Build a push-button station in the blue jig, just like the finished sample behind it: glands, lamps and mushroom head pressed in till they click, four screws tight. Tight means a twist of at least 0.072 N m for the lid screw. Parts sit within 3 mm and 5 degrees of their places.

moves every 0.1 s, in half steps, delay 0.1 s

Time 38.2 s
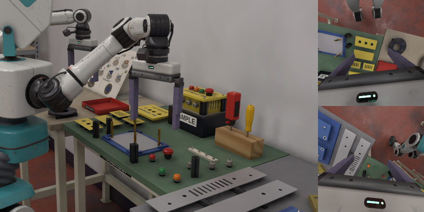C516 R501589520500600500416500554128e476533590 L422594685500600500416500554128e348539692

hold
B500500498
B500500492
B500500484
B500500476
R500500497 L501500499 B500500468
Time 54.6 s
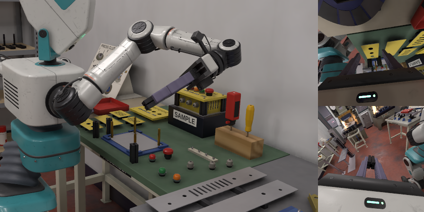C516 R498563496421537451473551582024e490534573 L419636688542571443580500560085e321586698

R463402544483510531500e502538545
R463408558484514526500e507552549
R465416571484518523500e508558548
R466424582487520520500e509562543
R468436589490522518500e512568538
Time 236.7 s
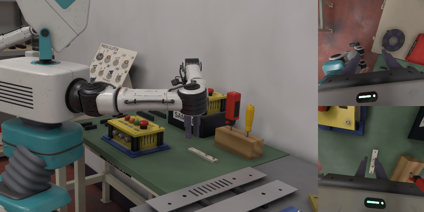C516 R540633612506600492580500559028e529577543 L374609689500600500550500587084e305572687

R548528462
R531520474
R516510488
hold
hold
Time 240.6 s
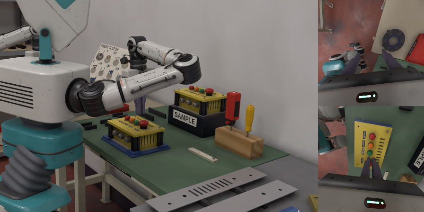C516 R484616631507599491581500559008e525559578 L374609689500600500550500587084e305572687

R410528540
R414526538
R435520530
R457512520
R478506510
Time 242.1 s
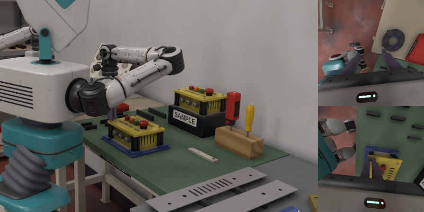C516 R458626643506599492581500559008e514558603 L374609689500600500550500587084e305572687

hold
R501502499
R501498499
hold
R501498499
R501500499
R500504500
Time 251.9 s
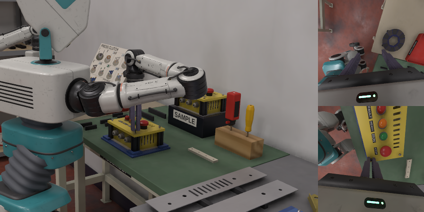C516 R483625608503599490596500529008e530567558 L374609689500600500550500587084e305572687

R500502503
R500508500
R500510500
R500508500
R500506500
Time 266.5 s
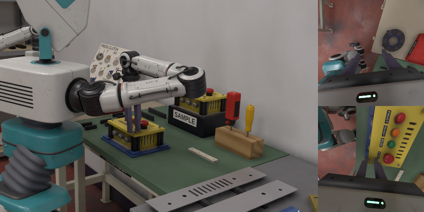C516 R482627609508599490579500561024e530568562 L374609689500600500550500587084e305572687

R497500500500480500500
R496500502499480499500
R497502503499478499500
R497502503500478500500e497496506
R496500502500480500500
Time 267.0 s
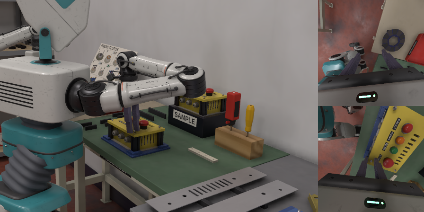C516 R481627609510599492565499576024e530568564 L374609690500600500550500587084e305572687

R496500502500484500500
R499500501499486501500
R499500501
R500500500500498500500
hold
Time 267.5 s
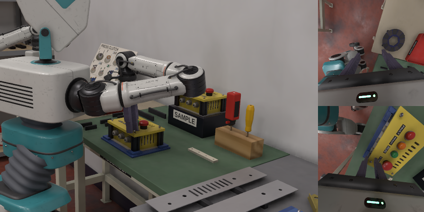C516 R481627610511599493555500584024e530567565 L374609689500600500550500587084e305572687

hold
hold
R499500499500500500476
hold
R500500500
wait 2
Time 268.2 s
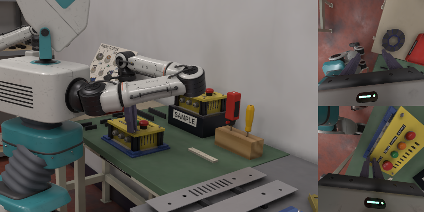C516 R481627609511599493555500584008e530567565 L374609689500600500550500587084e305572687

hold
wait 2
R500500500503500506500
R500498500509500514500
R500496500515500522500
R501496499518500527500
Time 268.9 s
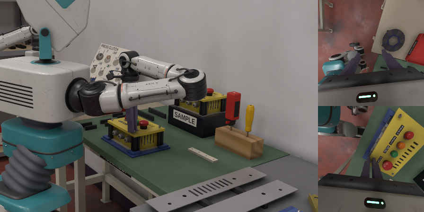C516 R481626609504600498555500584008e530569560 L374609689500600500550500587084e305572687

R501496499518500530500
R503496500518500530500
R503496500520500529500
R501496499520500529500
R501496499518500530500
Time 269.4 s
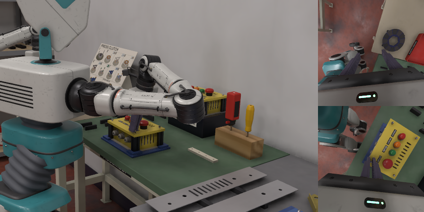C516 R481625609475596516555500584008e526579533 L374609689500600500550500587084e305572687

R503496497518500530500
R504498498517500526500
R503498500515500522500
R501498499512500516500
R503498500509500511500
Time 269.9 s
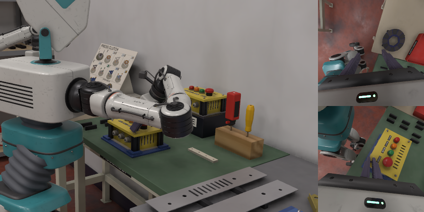C516 R482624609453583531554500584008e516584515 L374609689500600500550500587084e305572687

R500500500503500506500
hold
R500500500
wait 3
R500502500
hold
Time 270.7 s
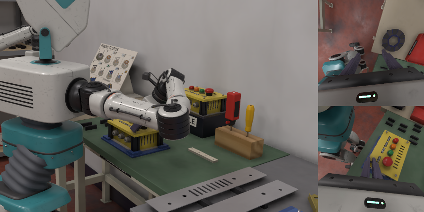C516 R482624609450580533554500584008e514584513 L374609689500600500550500587084e305572687

R500504500
hold
R500502500
R500502500
hold
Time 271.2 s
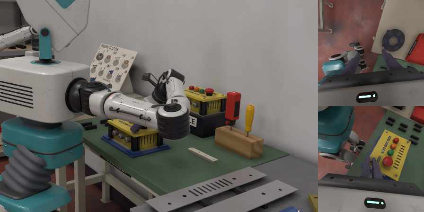C516 R482625609450580533554500584008e514584513 L374609689500600500550500587084e305572687

hold
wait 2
R500500500501500501516
hold
R500500500500500500500
hold
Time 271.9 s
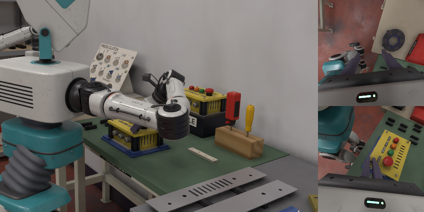C516 R482625609449579533554500584008e514584512 L374609689500600500550500587084e305572687

hold
hold
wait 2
R500498500 L500496500
R500486500e501492501 L500486500e500486500
R500470500e501476501 L500470500e500470500
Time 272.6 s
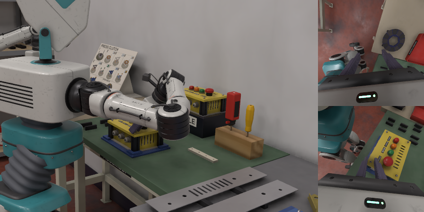C516 R482625609449580533554500584024e514584512 L374609689500600500550500587084e305572687

R500458500e501464501 L500458500e501460501
R500450500e501458501 L500450500e501456501
R500452500e501458501 L500452500e501456501
R500456500e500458500 L500456500e500458500
R500462500e500458500 L500464500e500460500
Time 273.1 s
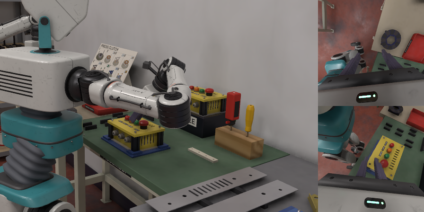C516 R482613609449580533554500584024e514575513 L374597689500600500550500587084e306561687

R500462500e500458500 L500460500e500460500
R500460500e500460500 L500458500e500460500
R500462500e500462500 L500462500e500462500
R500462500e500462500 L500464500e500462500
R500468500e499462499 L500470500e497462497
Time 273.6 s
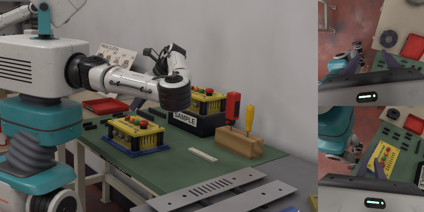C516 R482602609449580533554500584024e514563513 L374586689500600500550500587084e306550687

R500482500e497468497 L500482500e497470497
hold
hold
hold
hold
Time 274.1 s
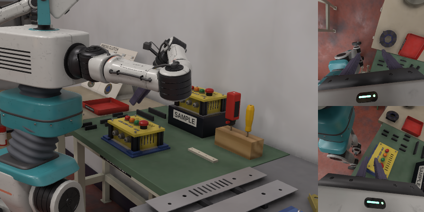C516 R482598609449580533554500584024e514557512 L374582689500600500550500587084e305544687

hold
R524494506497502497505
R550488513493506493512
R572486519490508491500
R586482524488508486520
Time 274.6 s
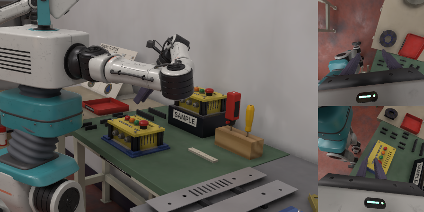C516 R488596610452582532556501583024e516556515 L374581689500600500550500587084e305544687

R592480524487508485500
R593480525488510486507
R596484525488512486500
R598484526487510485505
R598486526486510482500
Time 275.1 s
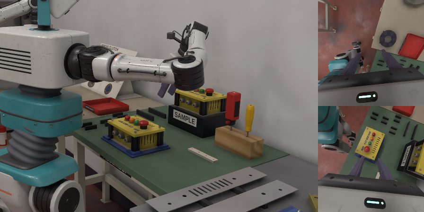C516 R513591617465590526564503577051e524553529 L374581689500600500550500587084e305544687

R598490526486510482503
R599492525487510485500
R599494525488510484500e513478560
R599496525488512484500e509474559
R599498525488512484500
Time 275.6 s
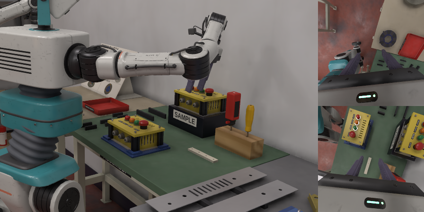C516 R540588624479596516571504570059e530548547 L374581689500600500550500587084e305544687

R599502525486510482500
R600504523486510482500
R597504524488510484500
R590504522488510484500
R570502518491506486500
